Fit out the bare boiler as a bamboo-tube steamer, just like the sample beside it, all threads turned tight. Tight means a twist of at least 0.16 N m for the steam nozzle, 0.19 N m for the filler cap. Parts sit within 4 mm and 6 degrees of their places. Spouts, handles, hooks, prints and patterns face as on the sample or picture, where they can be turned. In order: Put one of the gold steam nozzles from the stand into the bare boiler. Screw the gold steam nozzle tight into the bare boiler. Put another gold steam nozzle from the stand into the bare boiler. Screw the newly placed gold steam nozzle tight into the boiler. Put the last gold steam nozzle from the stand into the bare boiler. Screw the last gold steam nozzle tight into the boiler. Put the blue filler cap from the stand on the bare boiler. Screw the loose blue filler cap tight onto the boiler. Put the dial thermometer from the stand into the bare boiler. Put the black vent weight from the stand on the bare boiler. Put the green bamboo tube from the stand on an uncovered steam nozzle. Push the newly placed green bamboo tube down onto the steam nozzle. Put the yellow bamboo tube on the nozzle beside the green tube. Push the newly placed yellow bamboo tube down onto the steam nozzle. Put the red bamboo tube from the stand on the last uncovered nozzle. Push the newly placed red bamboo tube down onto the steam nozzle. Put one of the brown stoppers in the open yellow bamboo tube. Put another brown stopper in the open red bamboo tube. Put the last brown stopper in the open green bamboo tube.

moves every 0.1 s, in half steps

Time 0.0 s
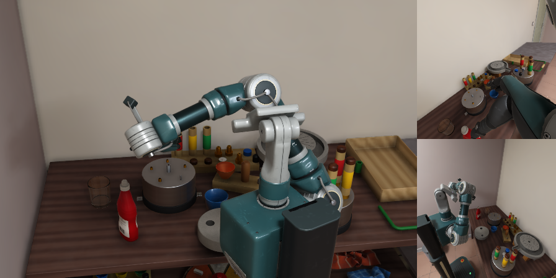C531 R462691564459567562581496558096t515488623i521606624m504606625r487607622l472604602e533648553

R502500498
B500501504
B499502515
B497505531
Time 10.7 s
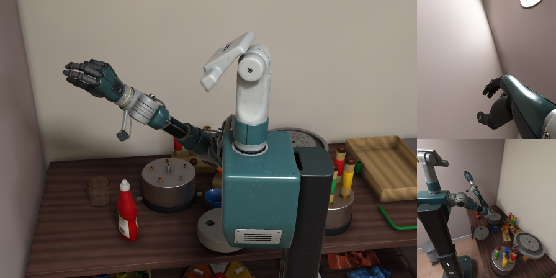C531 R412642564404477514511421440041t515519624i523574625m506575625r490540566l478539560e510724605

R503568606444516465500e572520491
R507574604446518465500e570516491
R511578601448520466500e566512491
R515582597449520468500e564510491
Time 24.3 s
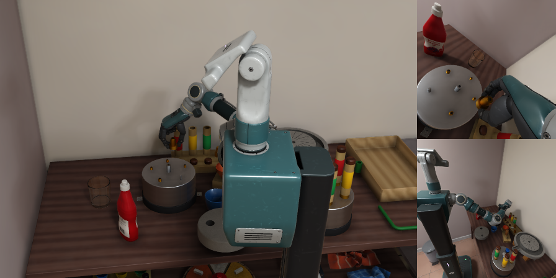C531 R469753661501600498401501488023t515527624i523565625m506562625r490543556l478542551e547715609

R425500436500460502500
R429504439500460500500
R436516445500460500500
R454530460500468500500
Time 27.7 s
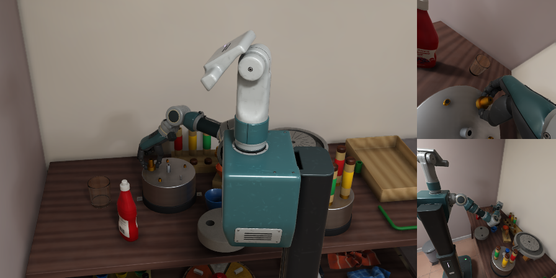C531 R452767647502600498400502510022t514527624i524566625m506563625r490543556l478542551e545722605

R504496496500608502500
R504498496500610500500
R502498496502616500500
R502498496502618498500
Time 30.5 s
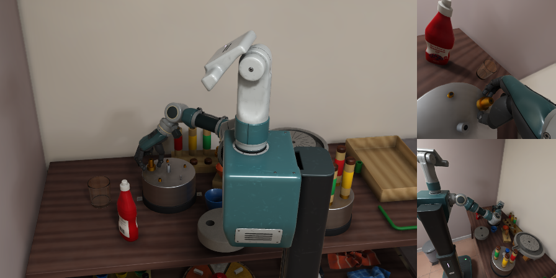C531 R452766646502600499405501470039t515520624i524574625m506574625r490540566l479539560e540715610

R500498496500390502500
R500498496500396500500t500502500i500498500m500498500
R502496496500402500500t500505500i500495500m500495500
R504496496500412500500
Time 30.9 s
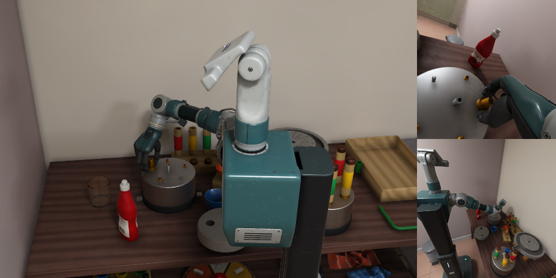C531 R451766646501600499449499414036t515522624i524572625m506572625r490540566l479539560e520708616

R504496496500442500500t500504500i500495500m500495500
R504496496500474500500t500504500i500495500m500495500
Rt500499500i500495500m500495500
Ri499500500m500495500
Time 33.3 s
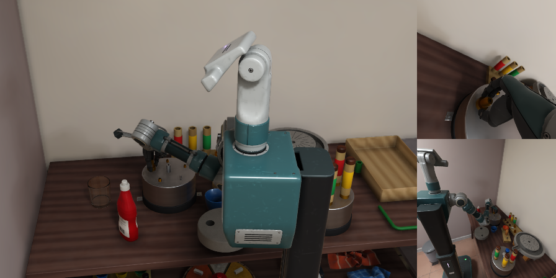C531 R452766646500600498529502596023t514526624i523565625m506562624r490542556l478542551e519740590

R500498498502572498500t502509498i500496499m500498499
R500498500502538500500t501500500i500501500m500501500r500499500
Rt502499500r500499500
R502498500500502500500t502499500i500502500m500502500
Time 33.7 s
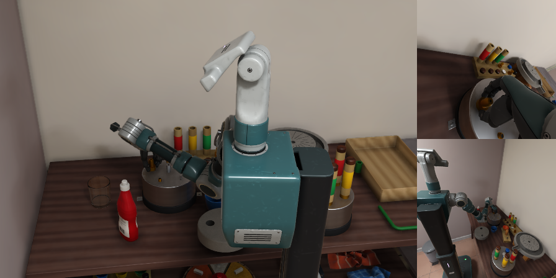C531 R452766646500600499559501581026t513524624i523566625m506563624r490542556l478542551e509740588

R500498500500476500500t502499500i500503500m500502500e526496511
R500498500500440500500t502498500i500504500m500504500
R502498498500406500500t502495500i500506500m500509500r500498502l500500503
R502496498500390500500t501495500i500505500m500509501r500499506l500499503
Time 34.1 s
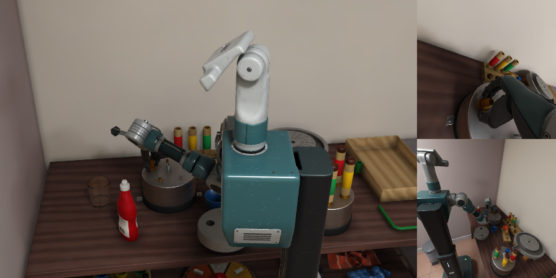C531 R452767647501600498528502596033t515521624i523570625m506568624r490541556l478542551e519739591

R502496498500384500500t500497500m500506501r500499505l501498506e617472529
R500496498500382502500t500501500i500502500l500499503
R500496498500380502500r500500502
R500496498500380502500r500500502l500500502
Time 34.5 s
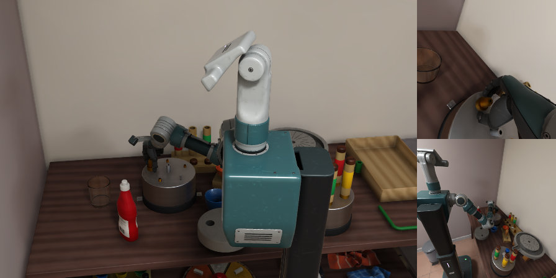C531 R452767647502600498450503586040t515519624i523574625m506574625r490540562l478540556e541732596

R500496498502386502500
R500496498500392502500r500500502
R500496498500396502500r500500502l500500501e504446542
R498496498500398502500r500500502l500500501
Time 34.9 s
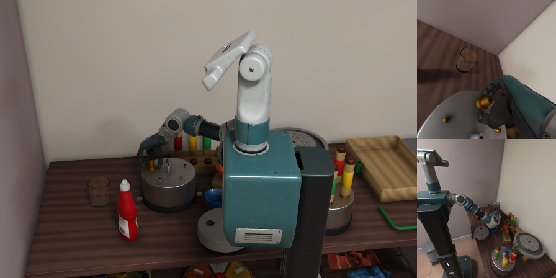C531 R453766647502600499404502528039t515520624i523574625m506574625r490540564l478540558e548720605

R498498498500398502500r500500502
R498498496498392502500
R500500496498386500500l501499501
R498498494500390500500
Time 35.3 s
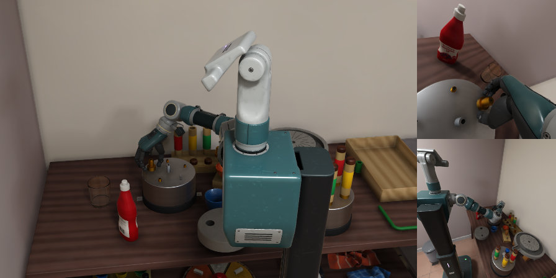C531 R452767647501600498411501455039t515520624i523574625m506574625r490540566l478540559e537713613

R500498496500396500500m500499500
R502496494500404502500t500504500i500496500m500495500
R504496496500408502500
R504496496500432500500t500504500i500496500m500495500
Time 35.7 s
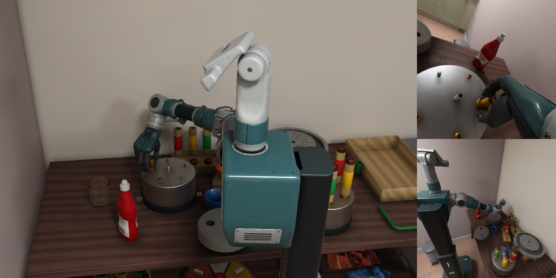C531 R452766646500600499459499409033t516523624i523571625m506570625r490540566l479539559e517707617

R502496496500466500500t499504500i500496500m500495500
Ri500496500m500495500
Rt499499500i500496500m500495500
Rt500501500i501500500m500499500
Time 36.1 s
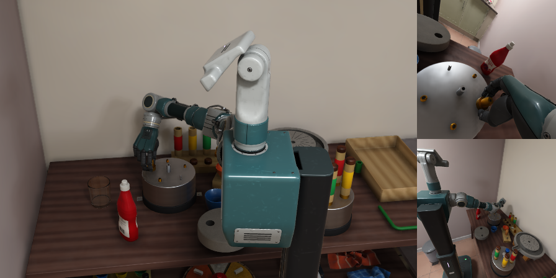C531 R451766646500600498473498404028t515524624i523567625m506566626r490540566l479539559e512706616

Rt501508498i500498499m500496498r500500499l500500499
Rt502516496i499495498m500494497r500500497l500500497
R504500494t502519495i499492498m500492497l501500497
R504500494r500500497
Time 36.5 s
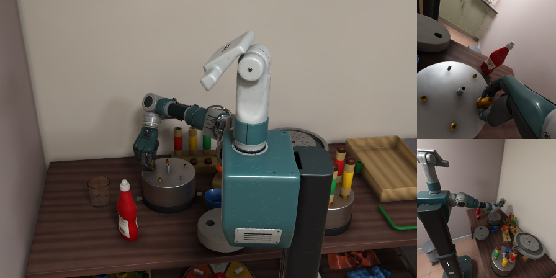C531 R451766646500600499473499404025t515526624i524566625m506565625r490540564l479539557e512706616

Rm500491497r500500497l501501498
R504500494l500500498
Rr500500497l500500498
Rt502518495r500500497l500500498
R504500494500508500500
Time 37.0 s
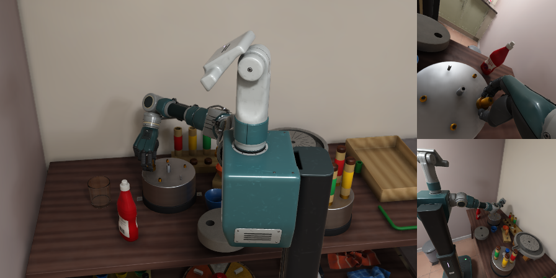C531 R451766646500600499473499404024t515526624i524566625m506564625r491540559l479539554e512706616

R504500494500536500500r500501497l500501498
R504500496500568500500
R504500496500590500500
R504500496500596500500r499501499l500501499
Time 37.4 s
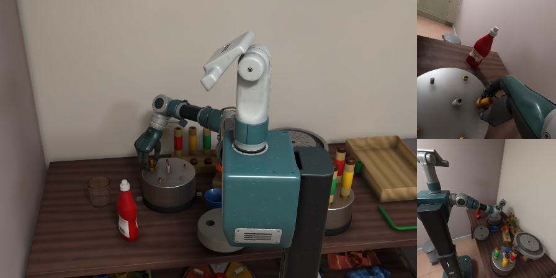C531 R452766646501600499432500426024t514526624i524565625m506565625r491541557l479540552e525707617

R504500496500602500500e597534473
R504500498500610502500
R504500498500616502500t505518495r500501499l500501499e584540458
R504498498500612502500e557564445
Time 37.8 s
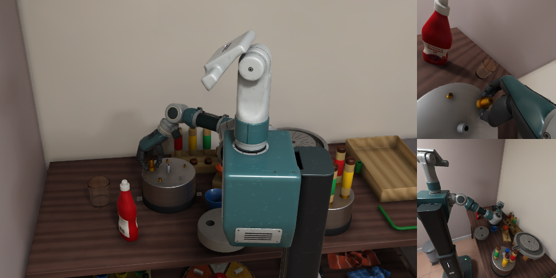C531 R452767647501600498400501492024t514527624i524566625m506565625r490542556l478542551e543714610

R504498498500610500500e527578437
R502500498500610500500
R502500498502610500500
R502500498502612500500
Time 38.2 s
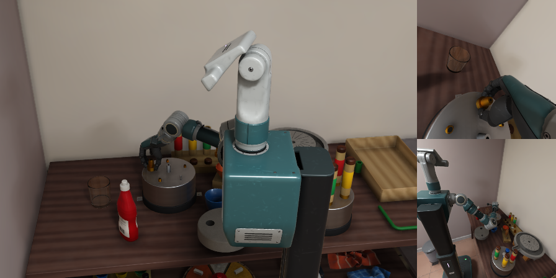C531 R453767647501600498421502562024t516527624i524567625m506565625r490542556l478542551e547727600

R502500500502616500500
R502500500500620500500
R502500500500620500500
R502500500500620500500
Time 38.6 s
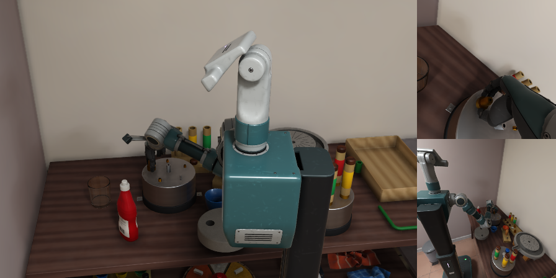C531 R452767646500600498490502599024t517527624i524566625m506564625r490542556l478542551e532738592

R502500500502618498500
R502500500502608498500
R502500500500590498500t500513497i499495499m500495498r500501500
R502500500500556498500t501504500i500499500m500499500r500501500
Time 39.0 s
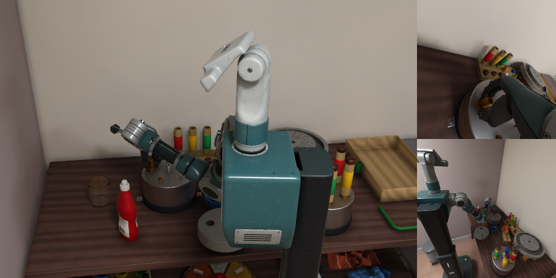C531 R452767646500600498555501584025t515526624i524565625m506564625r490543556l478542551e511741587

Rt501500500i500501500m500501500r500499500
Rt502499500i500502500m500501500r500499500
R504500498500492500500t502499500i500503500m500502500
R502498498500460502500t501499499i500504500m500503500e545500512
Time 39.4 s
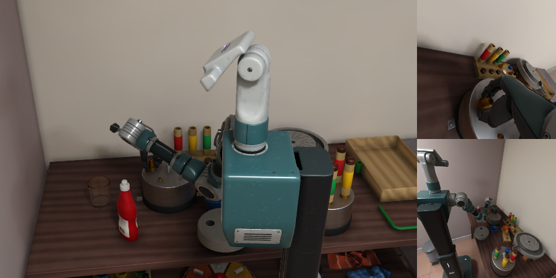C531 R452767646501600498555501583030t517523624i524568625m506566625r490542556l478542551e508741587

R502496500500424502500t500496499i500506500m500508500r500500502l500499501
R502496500502396500500t499496500r500499504l500499503
R502496500502386500500r500499503l501498506
R500496498500382502500m500502500r500499506l500499504
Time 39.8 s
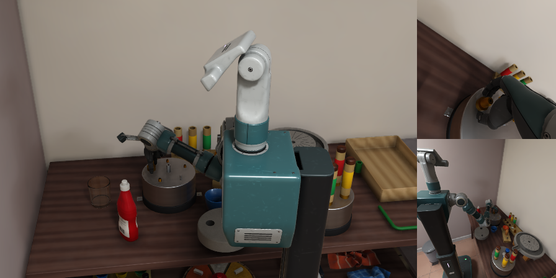C531 R453767647502600498489502599040t516519624i524573625m506573625r490541560l478540555e527740590

R500494498500380502500t499501500e604456537
R500496498500380502500r500500504l500500502
R500494498500382502500
R498494498500386504500r500500502
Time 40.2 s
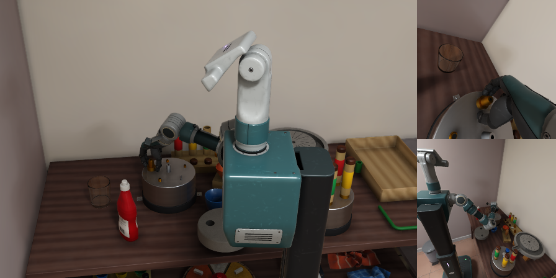C531 R453767647502600498420503560039t515520624i524573625m506574625r490541564l478540557e545730598

R498494500500390504500l500500502e518438547
R498496500500392502500
R498496498500392502500r500500501
R498498496500390502500l501499501
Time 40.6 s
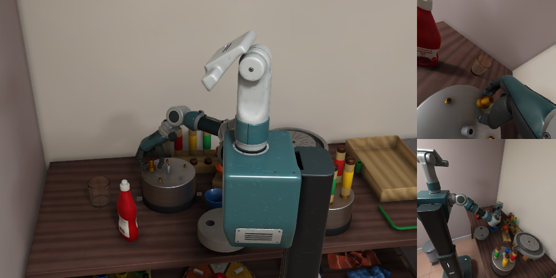C531 R452767647502600499401501489039t515520624i524573625m506574625r490540566l478540559e545718607

R498498494500386502500
R498498494500388500500
R498498496500392500500
R502496496500398500500t500505500i499496500m500495500
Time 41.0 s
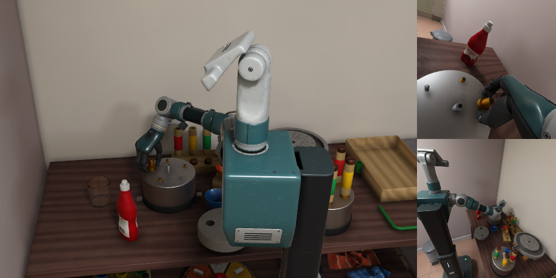C531 R452767646501600499436500423039t515520624i524573625m506574625r490540566l479539560e528710615

R502496496500406502500
R504496496500426500500m500495500
R504496496500458500500t499500500i500497500m500495500
Rt499499500i500497500m500495500
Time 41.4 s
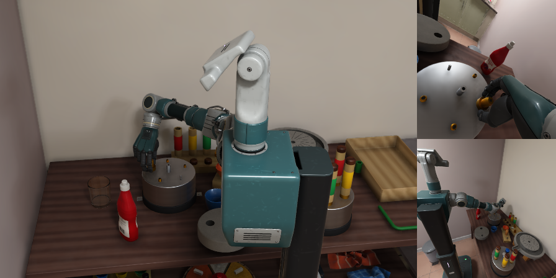C531 R451766646501600498473499404030t515523624i523568625m506567625r490540566l479539560e512706616

Ri500497500m500495500
Rt500499500i500497500m500495500
R502500496500506500500i500497501m500500499
R502500496500534500500i500497500m500501499
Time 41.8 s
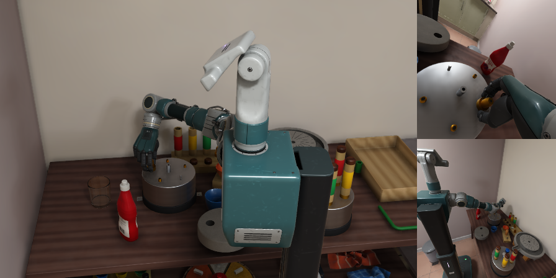C531 R451766646501600498471498404028t515522624i524565626m506564625r490540566l479539560e512706616

R502500496502566500500i500496500
R504498498502590500500t501506499i500498499m500497499e598524493
R504498498500600500500t501513498i499495499m500494499r500500497l500500498
R502498500500606502500t502518496i499492497m499490497
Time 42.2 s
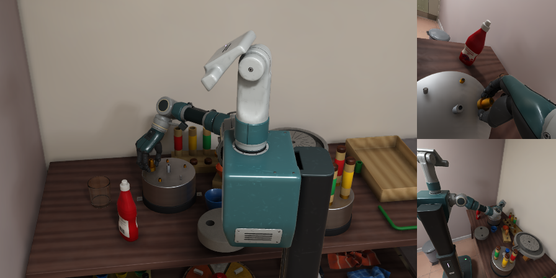C531 R452767646502600498421500439025t515525624i524564625m507565625r490540565l479539559e529711615

R502498500500610502500t502517495i498491497m499489496l501500497
R504496500500612502500t501517496i498490497m499488496r500500497l501501497e582536460
R504496500500608502500e556548453
R504496502500604500500r500500497l500500498
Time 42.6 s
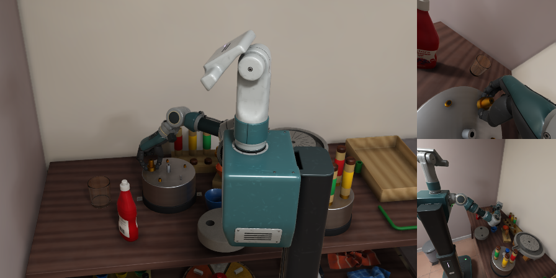C531 R452767646501600498400501510023t516526624i524564625m506565626r491540561l479540555e546718607

R502498500500604500500r500500497l500500498e514548459
R504498500500604500500
R504498500500608500500t499516495r499501497l500501498
R504498500500614498500
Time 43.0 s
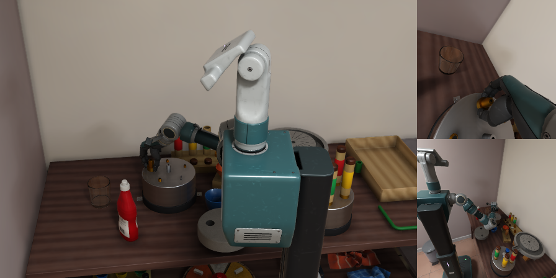C531 R452767647500600498432501574023t517526624i524564625m506564626r490541558l479540553e546728599

R504498500500618498500
R504498500500618498500t497516496r500501498l500501498
R506498498500618498500
R506498498500618498500
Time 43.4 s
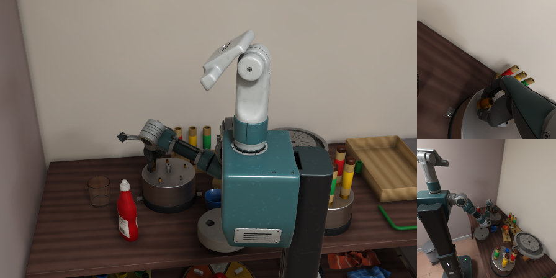C531 R452767647500600498507502600024t516525624i523563625m506563626r490542556l478541551e529738592

R506498496500608498500t497516495i499492497m500491496r500502499
R506498494500594498500t498514496i499494498m500493497r500501500e400500489
R506498494500560498500t500506499i500498500m500497499
R504498496500526498500t501500500i500501500m499500500r500499500
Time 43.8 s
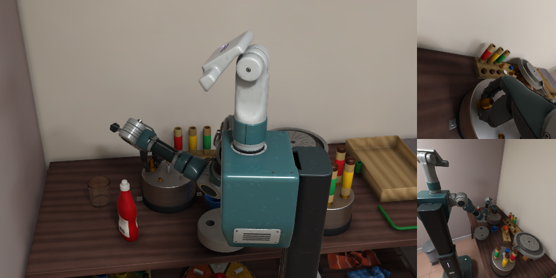C531 R452767647500600498559501581025t516524624i524563626m506564626r490543556l478542551e510740589

Rt501499500i500501500m500501500r500499500
R504498496500496498500t500498500i499502500m500502500
R502500498500464500500t499498500i499502500m500503500
R500500500500428500500t499496500i499506500m500506500r500500501l500500501
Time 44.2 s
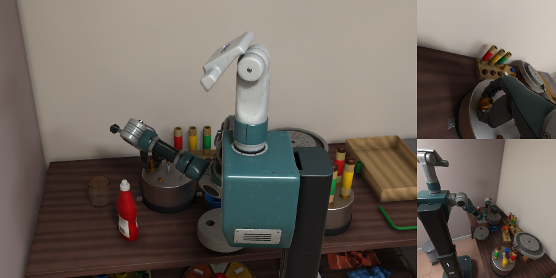C531 R452767646501600498547501588030t516522624i523566626m505567626r490542556l478541551e511740589

R502498500500398500500t499495500i500509500m500508500r500498503l501498503
R502496500500386502500t499498500i501507500r500499506l501498505e617480527
R500496500500382502500t499500500m501504500l500499503
R500496498500382502500r500500503l500499502
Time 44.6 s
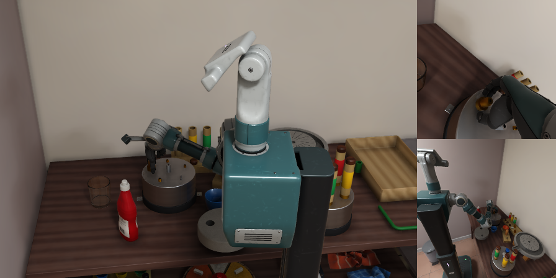C531 R453767647501600498473502596041t515519624i524574626m506574626r490540562l478540555e533737593

R498496496500380502500t500501500r500500502l500500503
R500496498500380502500r500500502
R500496498500386502500l500501503
R500496498500394504500r500500502l500500502
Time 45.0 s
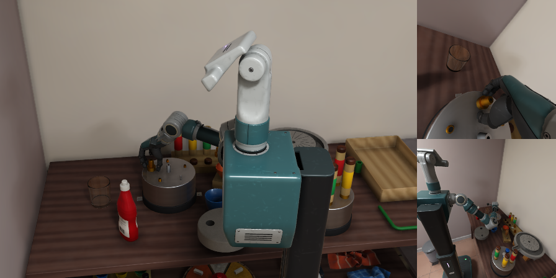C531 R453767647502600498412503547040t515519624i524574626m506574626r490540564l478540558e547725601

R498496498500398504500r500500502
R498496498500398502500e472460539
R498496498500394502500
R498498496500390502500
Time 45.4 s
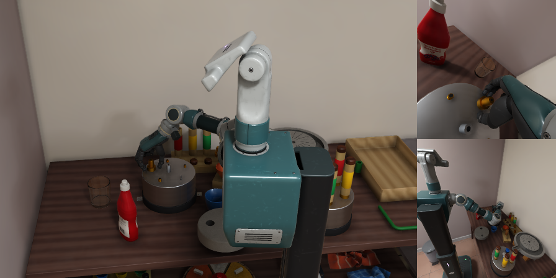C531 R452767647501600499403501477040t515519624i524574626m506574626r490540565l478539559e544716609

R498498496500388502500r500500501
R500498494500392500500
R500496496500398500500t500503500i500497500m500497500
R502496496500406500500t500505500i500494500m500494500
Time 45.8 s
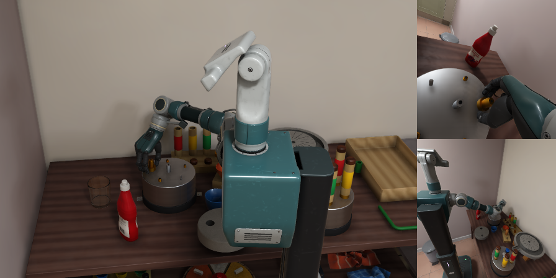C531 R452767646501600498443499418037t515521624i524573626m506573626r490540566l478539559e525709616

R502496496500414500500t500505500
R504496496500442500500t500505500i500494500m500494500
R504496494500474500500t500499500i500494500m500494500
Ri500494500m500494500
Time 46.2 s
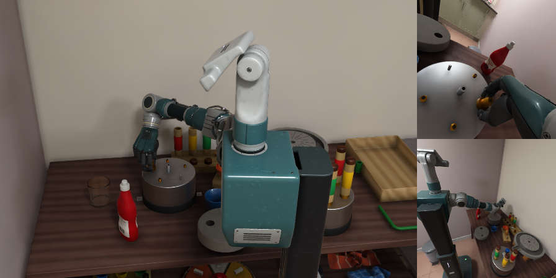C531 R451766646501600498473498404028t515523625i524565626m506565626r490540566l478539559e512706616

R504500494i500496500m500494500
Rt500505499i499498499m500498499
Rt501512498i499495498m500495497r500500498l501500499
R504500498502516500500t501519496i498492497m499493496r500500497l501500497
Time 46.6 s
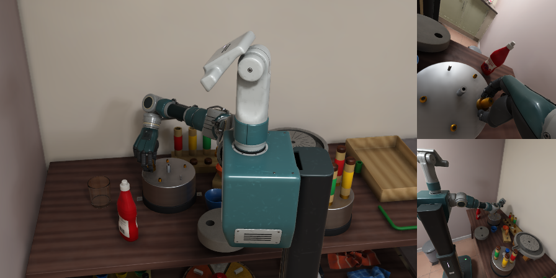C531 R451767646501600498473499404025t515524624i524564625m507563625r490540565l479539559e512706616

R502500498502548500500t502520495i499490497m499491496
R504500498500576500500r500500497
R502498496500592502500m500491497r500500497l501500498
R502498496500598502500t502518495i498490497l501501498
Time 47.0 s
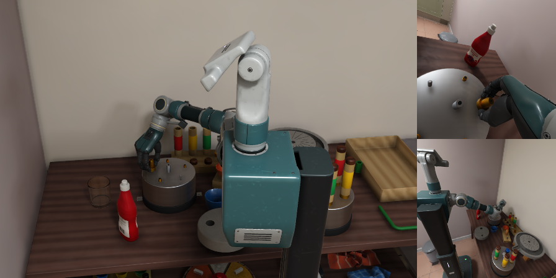C531 R452767646501600499428500430023t514525624i524563625m506563625r491540562l479539556e526708616

R504498498500604502500r500500497l500501498
R504498500500612500500l500500498
R504498498500614500500r499500497l500500498e574546455
R504498500502610502500e545576438
